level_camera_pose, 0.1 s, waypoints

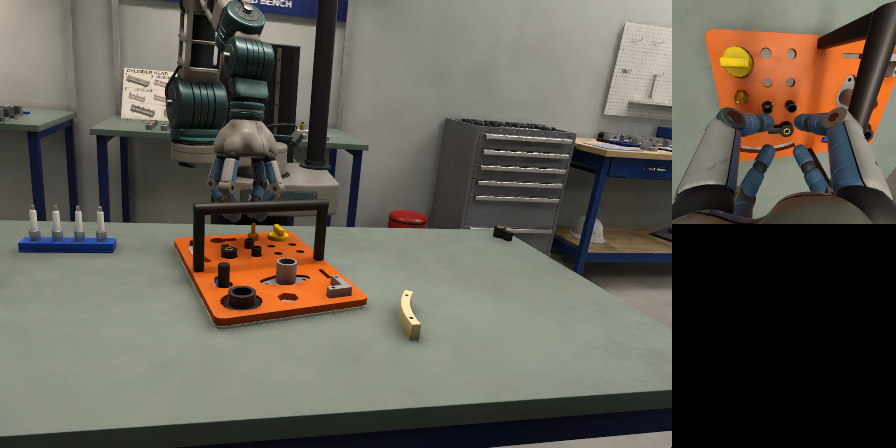R -144 251 871, 3 99 -16, -31 -14 -94, 43, tips 0 -31 157, 32 0 158, 0 31 158, -31 0 157. Base. Camera 347, 3 29 96, 100 -9 0
R464563468503599484469486406043t500500500i500500500m500500500r500500500 B500500500

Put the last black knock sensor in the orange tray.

R476562474503599484467486407043i499500500m500499500
